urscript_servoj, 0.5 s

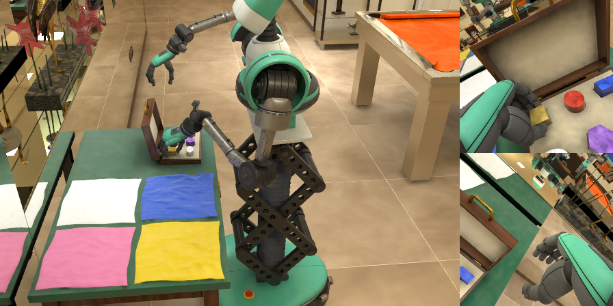R joints 68 102 -70 133 70 -51 35, 395 -343 1027, 0 -1 -100, 100 9 0, 52, tips 15 13 125, 21 80 126, 4 80 126, -12 81 122, -28 83 109. L joints 11 10 -57 112 -15 -73 62, 362 -100 844, 5 -27 -96, -100 4 -7, 26, tips 15 -27 124, 21 -68 125, 4 -68 125, -12 -64 122, -27 -65 109. Torso joints 315. Base. Camera 290 1479 1806, -8 -84 -53, -100 10 0
servoj([1.1850, 1.7883, -1.2185, 2.3265, 1.2218, -0.8852, 0.6067]) # right
rq_move(116) # right
set_thumb([0.015, 0.013, 0.125]) # right
set_index([0.021, 0.080, 0.126]) # right
set_middle([0.004, 0.080, 0.126]) # right
set_ring([-0.012, 0.081, 0.122]) # right
set_little([-0.028, 0.083, 0.109]) # right
servoj([0.1926, 0.1743, -0.9875, 1.9523, -0.2559, -1.2792, 1.0847]) # left
rq_move(186) # left
set_thumb([0.015, -0.027, 0.124]) # left
set_index([0.021, -0.068, 0.125]) # left
set_middle([0.004, -0.068, 0.125]) # left
set_ring([-0.012, -0.064, 0.122]) # left
set_little([-0.027, -0.065, 0.109]) # left
set_torso([0.315])
set_base([0.000, 0.000, 0.0000])

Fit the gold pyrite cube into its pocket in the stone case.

rq_move(117) # right
set_middle([0.004, 0.081, 0.125]) # right
set_ring([-0.012, 0.082, 0.122]) # right
servoj([0.1885, 0.1778, -0.9880, 1.9491, -0.2589, -1.2716, 1.0879]) # left
rq_move(224) # left
set_thumb([0.016, -0.042, 0.120]) # left
set_index([0.021, -0.058, 0.122]) # left
set_middle([0.004, -0.062, 0.123]) # left
set_base([0.000, 0.000, 0.0001])
